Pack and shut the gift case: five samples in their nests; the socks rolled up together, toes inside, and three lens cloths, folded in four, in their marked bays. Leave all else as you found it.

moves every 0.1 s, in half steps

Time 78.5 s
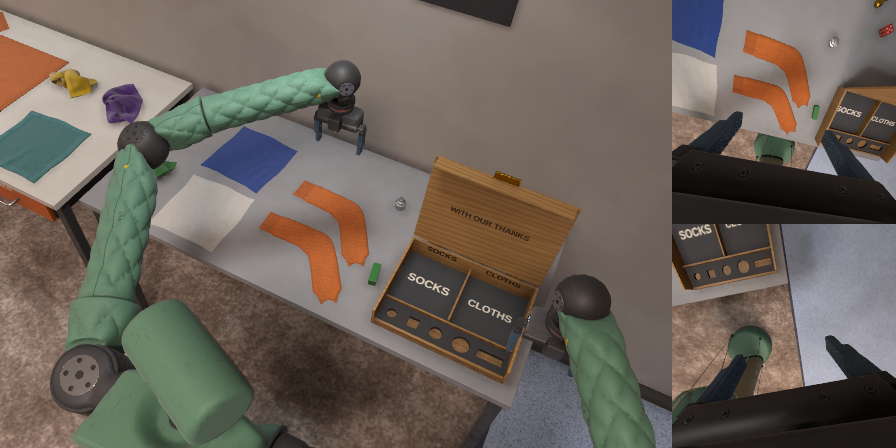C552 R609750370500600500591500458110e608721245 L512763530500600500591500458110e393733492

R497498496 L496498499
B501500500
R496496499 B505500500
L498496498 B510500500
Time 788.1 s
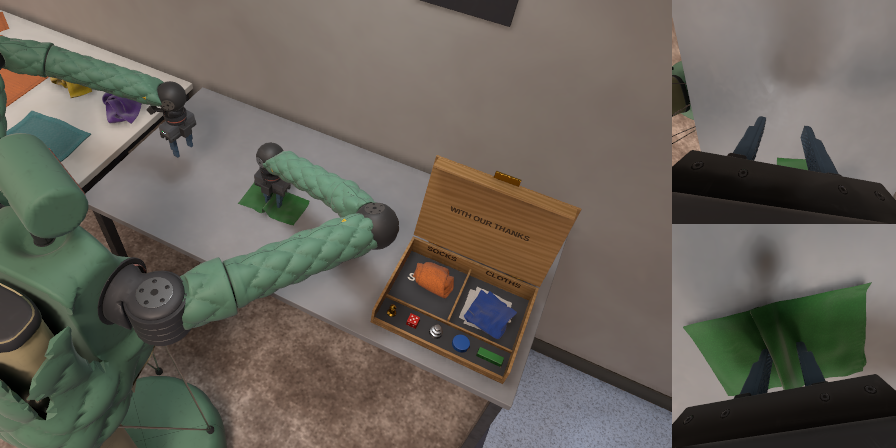C552 R461861563500600500589500454035e533770465 L388824585500600500557500582050e267731578

hold
hold
R500504498500502500496
hold
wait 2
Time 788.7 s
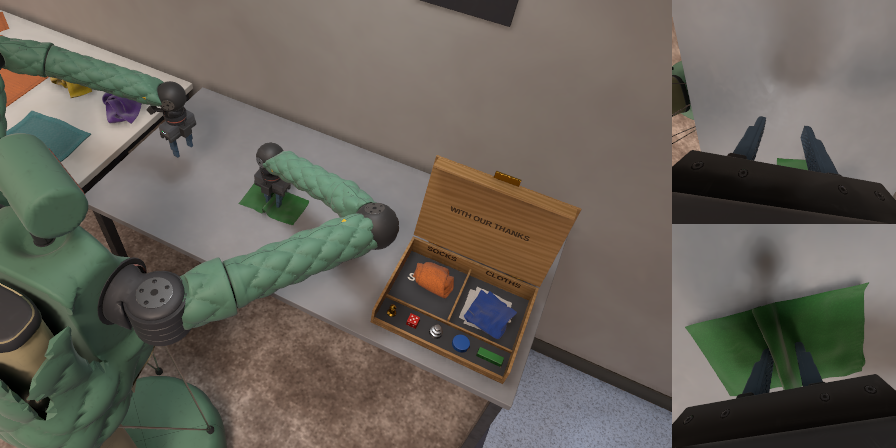C552 R461861563500600500589500454031e533770465 L388824585500600500557500582050e267731578

R499504496500500500496
hold
hold
hold
R499504496498500500497
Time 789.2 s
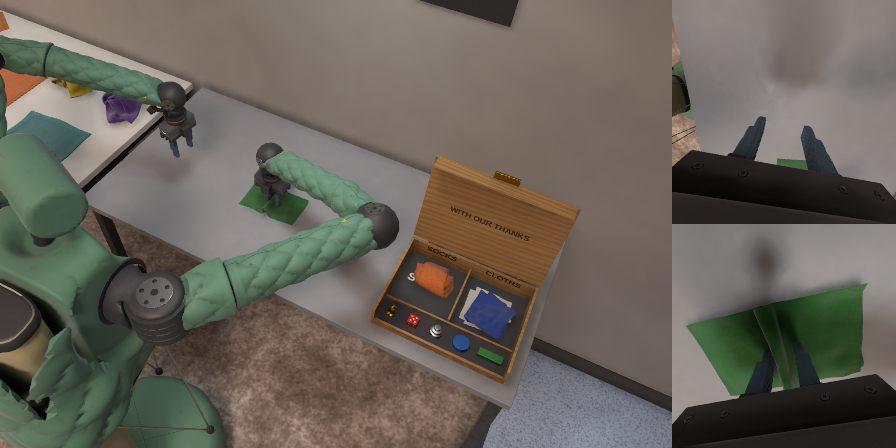C552 R461861563500600500589500454027e534770465 L388824585500600500557500582050e267731578

hold
hold
hold
R500504498500500500496
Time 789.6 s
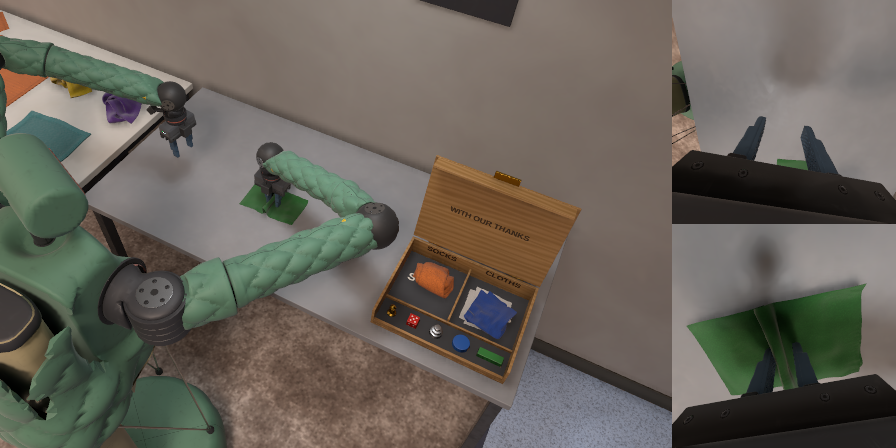C552 R461861563500600500589500454024e533770465 L388824585500600500557500582050e267731578

hold
hold
hold
R499504496500500500496
hold
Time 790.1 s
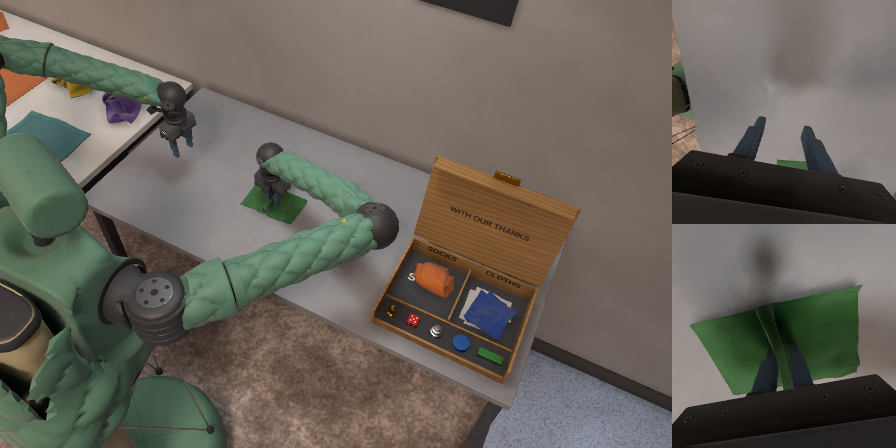C552 R461861563500600500589500454017e533770465 L388824585500600500557500582050e267731578

hold
hold
R500504498500500500497
hold
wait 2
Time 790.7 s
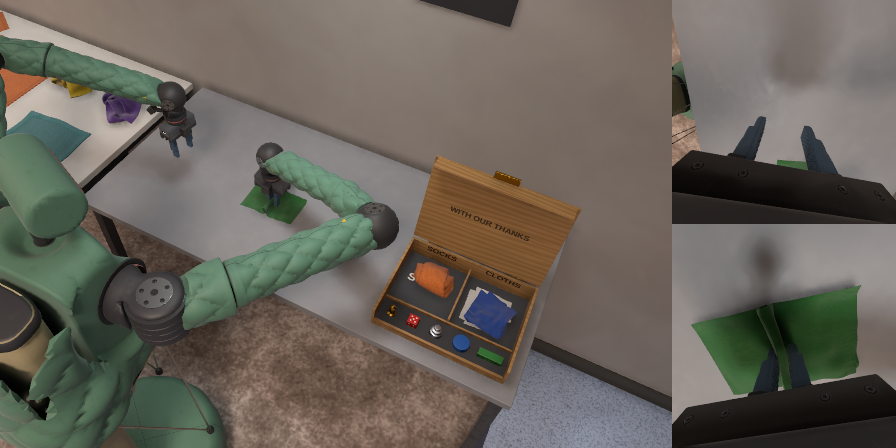C552 R461861563500600500589500454014e533770465 L388824585500600500557500582050e267731578

R499504496500500500493
R499504496500500500493
hold
L500498498
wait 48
R499502496
R499498496
R500496498
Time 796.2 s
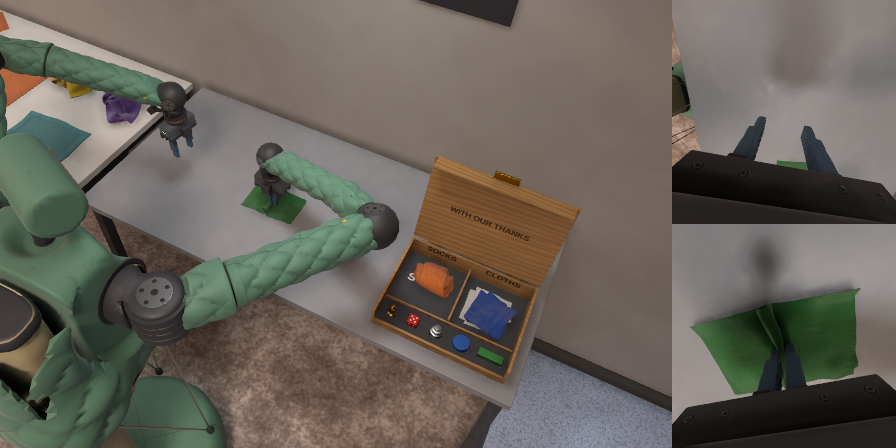C552 R461861563500600500589500454007e534770465 L388824585500600500557500582050e267731578

R500494498
hold
R500496498500500500495
R500498498
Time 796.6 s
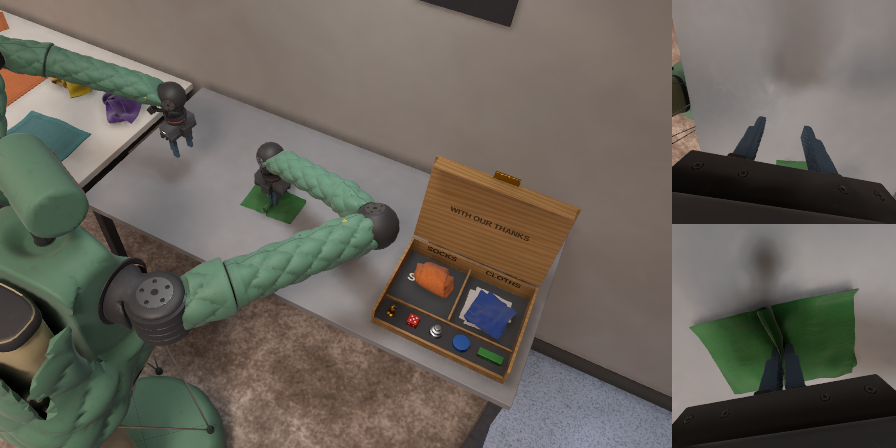C552 R461861563500600500589500454005e534770465 L388824585500600500557500582050e267731578

hold
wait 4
R502500498
hold
hold
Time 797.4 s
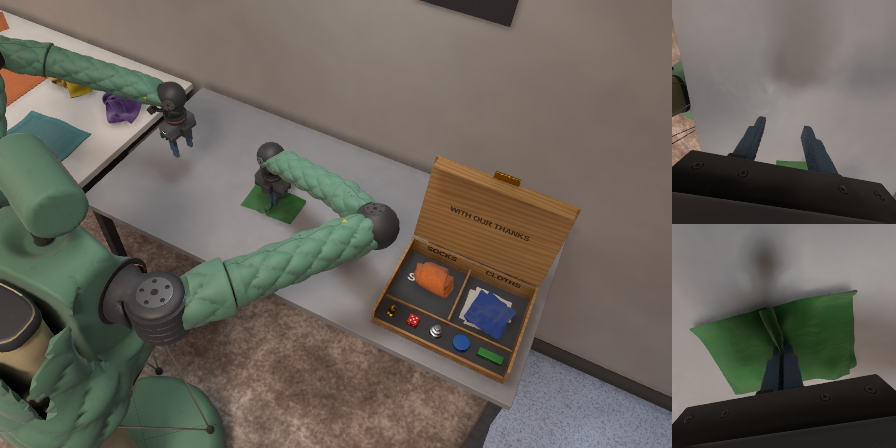C552 R461861563500600500589500454003e534770465 L388824585500600500557500582050e267731578

hold
R500488498e496494509
R500472498
R500452498
